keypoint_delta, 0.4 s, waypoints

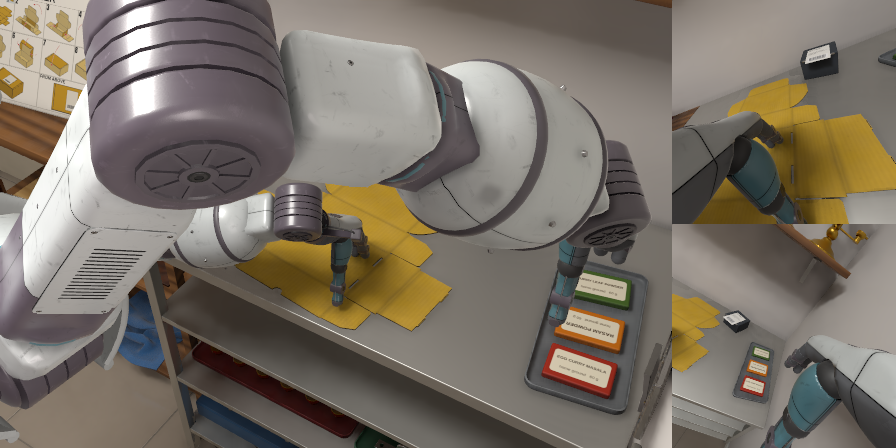R 298 693 673, 0 100 0, 63 0 78, 119, tips 21 -14 152, 30 130 154, 6 130 155. L 6 1055 1048, 12 99 -11, -33 -6 -94, 119, tips 22 14 152, 30 -130 154, 7 -133 154. Base. Camera 1085, -1 66 75, 100 2 0

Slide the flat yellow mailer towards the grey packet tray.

R501501500501500501501500501t500500500i500500500m500500500 L505515498499495500495505479t500500500m501512503
